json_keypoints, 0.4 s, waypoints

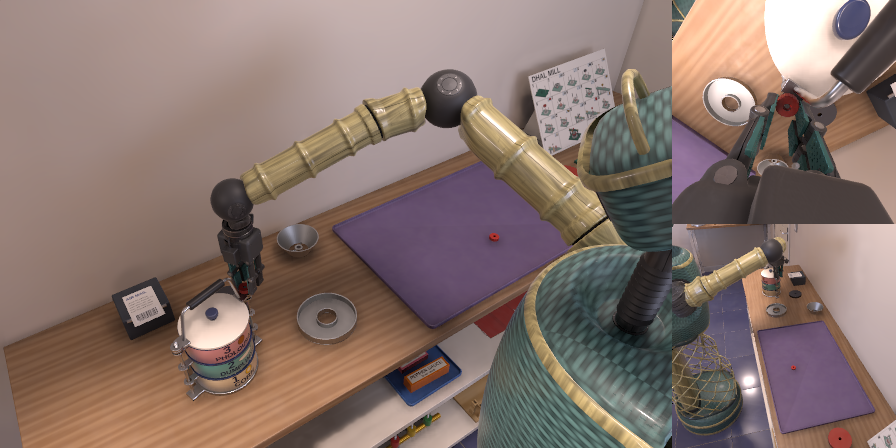R 743 198 209, -1 0 -100, 90 43 -1, 26. Base. Camera -46 583 1087, 59 -49 -65, -65 -76 -3
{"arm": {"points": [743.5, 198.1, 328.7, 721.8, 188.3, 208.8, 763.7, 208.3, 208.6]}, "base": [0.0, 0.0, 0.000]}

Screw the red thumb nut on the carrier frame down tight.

{"arm": {"points": [728.2, 197.4, 328.4, 718.3, 201.3, 208.4, 736.7, 193.5, 208.3]}, "base": [-0.1, 0.0, -0.001]}
